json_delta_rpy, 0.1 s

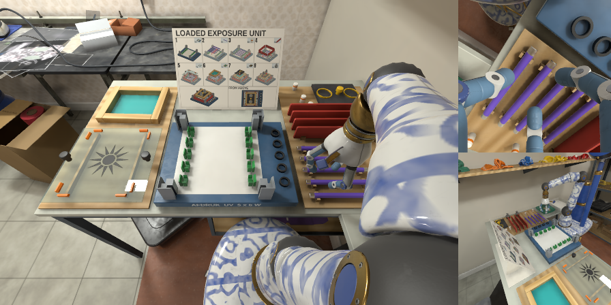R 256 -130 141, -1 1 -100, 100 2 -1, 48, tips 0 -32 146, 28 16 146, -28 16 146. Base. Head -5 53. Camera 14 143 580, 60 -5 -80, -9 -100 0

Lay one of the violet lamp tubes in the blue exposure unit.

{"base": {"forward": 2.6, "left": -17.9, "turn_left": -1.1}}
